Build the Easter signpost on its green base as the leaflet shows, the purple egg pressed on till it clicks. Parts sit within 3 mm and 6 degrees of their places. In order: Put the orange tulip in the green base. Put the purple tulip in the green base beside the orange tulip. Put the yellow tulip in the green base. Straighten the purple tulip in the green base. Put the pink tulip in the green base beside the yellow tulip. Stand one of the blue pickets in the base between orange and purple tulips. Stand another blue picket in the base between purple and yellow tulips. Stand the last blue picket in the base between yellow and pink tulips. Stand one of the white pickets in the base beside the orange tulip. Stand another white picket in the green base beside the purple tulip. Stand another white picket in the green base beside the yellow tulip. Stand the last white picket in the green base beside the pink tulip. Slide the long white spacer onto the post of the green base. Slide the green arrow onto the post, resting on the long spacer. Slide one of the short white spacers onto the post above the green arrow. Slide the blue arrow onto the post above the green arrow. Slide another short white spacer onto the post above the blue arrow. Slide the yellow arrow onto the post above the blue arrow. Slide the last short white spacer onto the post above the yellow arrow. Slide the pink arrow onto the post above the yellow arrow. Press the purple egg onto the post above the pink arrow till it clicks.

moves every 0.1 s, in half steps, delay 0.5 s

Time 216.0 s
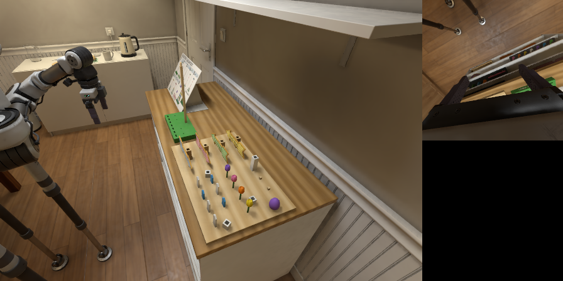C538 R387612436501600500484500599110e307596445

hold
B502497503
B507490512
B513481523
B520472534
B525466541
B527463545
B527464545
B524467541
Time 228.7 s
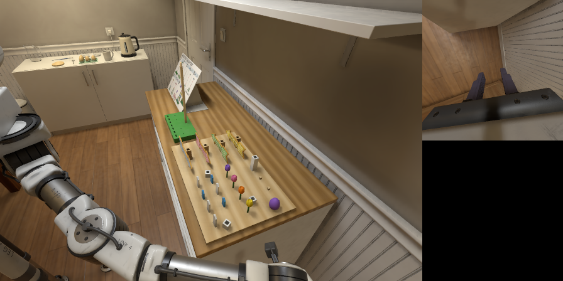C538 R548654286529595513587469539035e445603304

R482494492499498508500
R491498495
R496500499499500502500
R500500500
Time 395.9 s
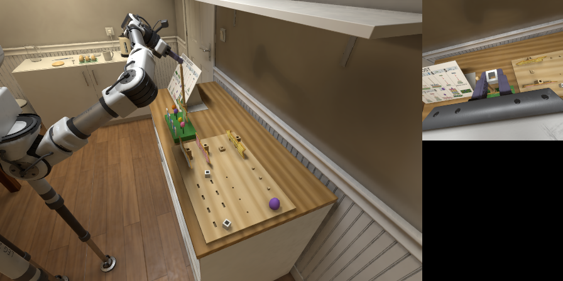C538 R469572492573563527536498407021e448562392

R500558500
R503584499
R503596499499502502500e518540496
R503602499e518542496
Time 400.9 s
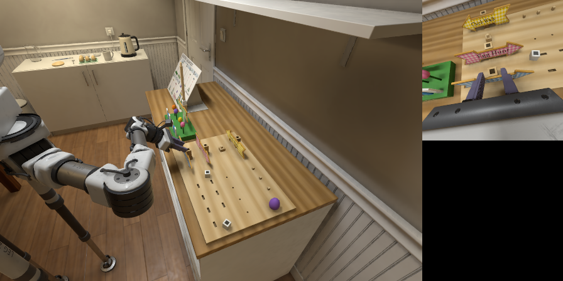C538 R473648425572565526536498407036e456594324

R520526509
R517522506
R509512503
R504506501
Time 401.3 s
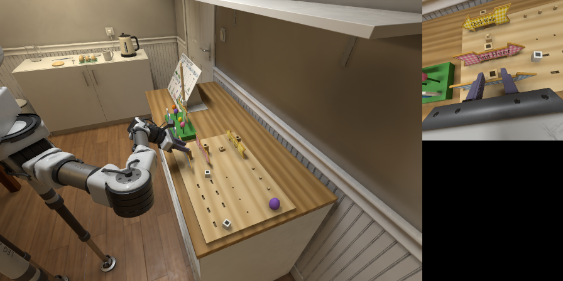C538 R476650426572565526536498407036e457595325

hold
R500500500502500501464
hold
hold
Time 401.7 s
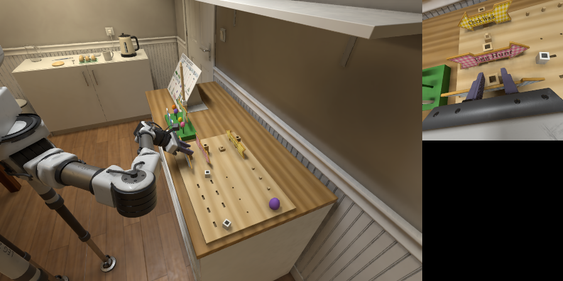C538 R480655428572564526535498406036e458598327

hold
hold
hold
hold
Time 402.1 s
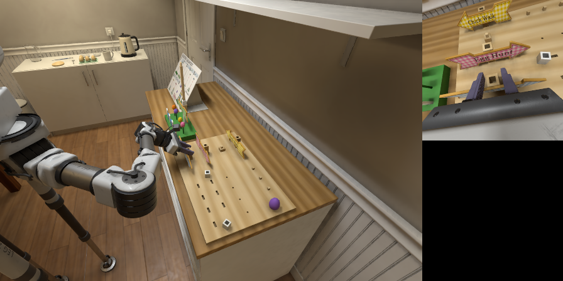C538 R480655428572564526535499406036e458598327

hold
R500476500
R500450500
R500422500
R500410500
R501394503498500499500
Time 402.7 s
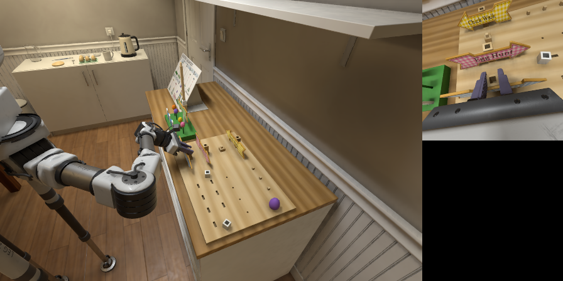C538 R480655428572564527535499406023e458598326

R501386504
R499380510
R498378512
R496380518e489438515
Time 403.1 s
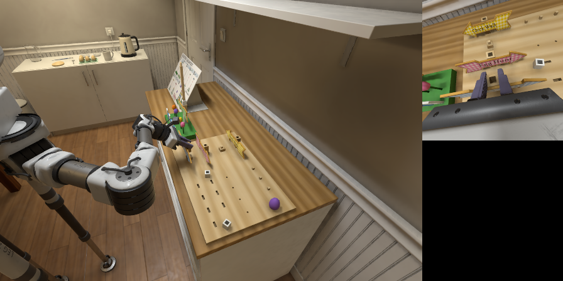C538 R480644428572564527535499406023e457594325

R495380521e489438520
R494384532e492442531
R491386539501498498500e503466547
R489392551e512480565
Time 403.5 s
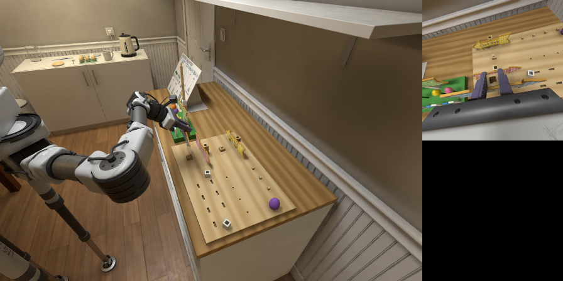C538 R480621429572564526535498406023e455582325

R487400563
R484412579
R480422590e500466606
R479434600e503484617
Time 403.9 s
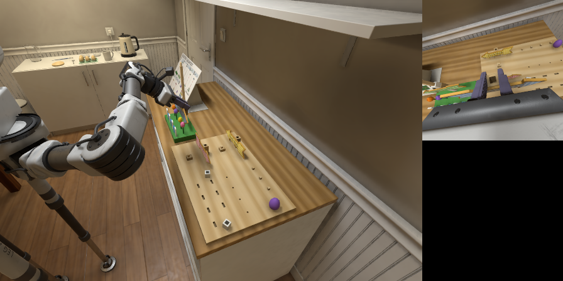C538 R479597435572564526535499406023e453570329

R481448607503500499500
R482462610
R481472606
R485484588e483500589
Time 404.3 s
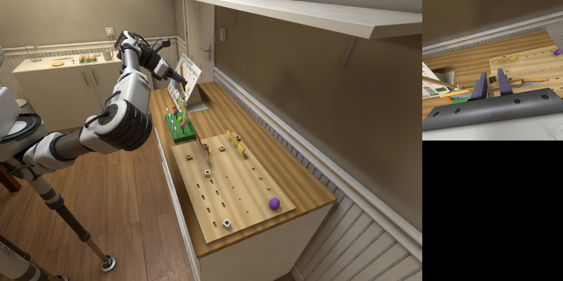C538 R476578448572564527536498407023e454563344

R490494566e491518571
R497502535e499520542
R500502513
hold
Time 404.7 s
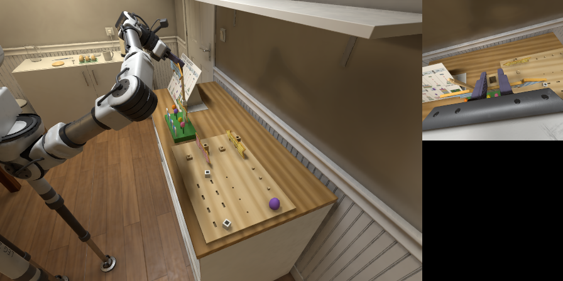C538 R472568469573564527535499406023e453559368

hold
R499500521
R499500542
R497500564
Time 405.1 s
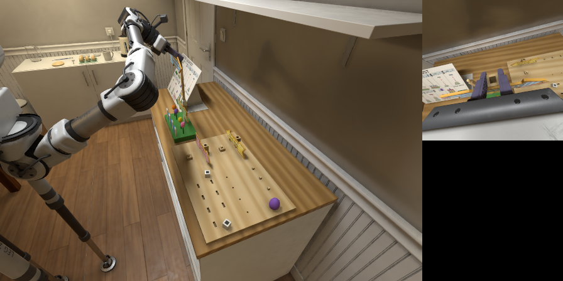C538 R470567481573563527535499406023e451561383

R498502575
R497504577500498500500
R497508571
R499518546
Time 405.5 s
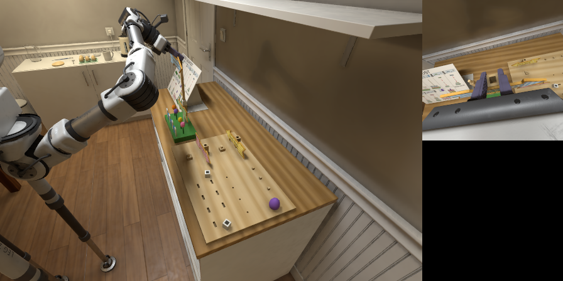C538 R470566483573563527535499406023e450561384

R499528521
R501534503
R501536498500500500500
R498546499e511514493
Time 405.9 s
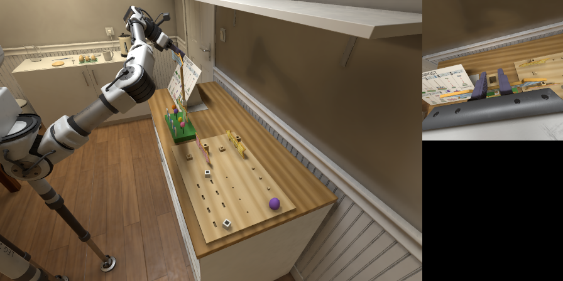C538 R470567497572563527536499407023e445561397

R500562500e515520492
R502578501e520530492
R503592499e523544493
R500600500e521546494
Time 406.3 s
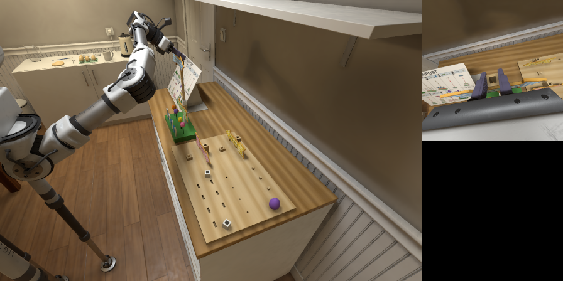C538 R470572501573563528536499407023e444564401

R500602500e518546496
R501598498e516544497
R501596498e516546497
R500582500e511538499
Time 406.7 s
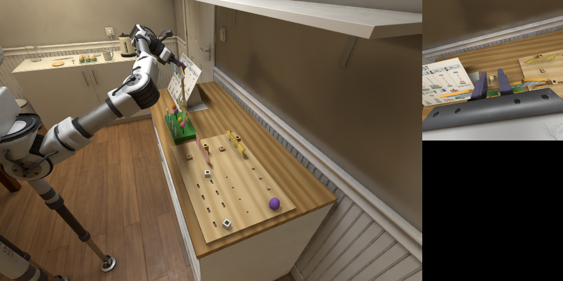C538 R470585501573563527536499407023e447568400

R500568500
R500548500
R500532500
R500516500
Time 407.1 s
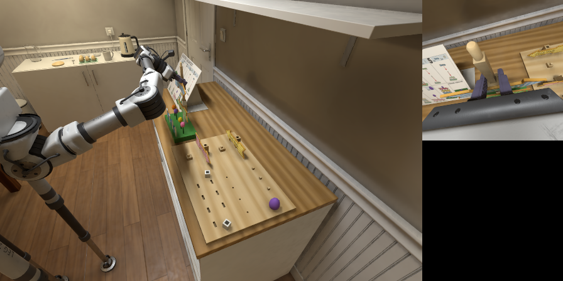C538 R470605501573563528536499407023e451577399

hold
hold
hold
hold
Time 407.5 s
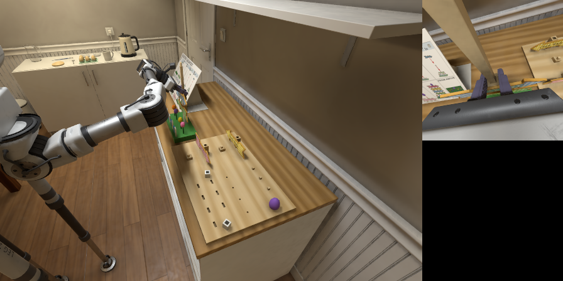C538 R470618501573563528536499407023e453584398

hold
hold
R500504500499500502512
hold
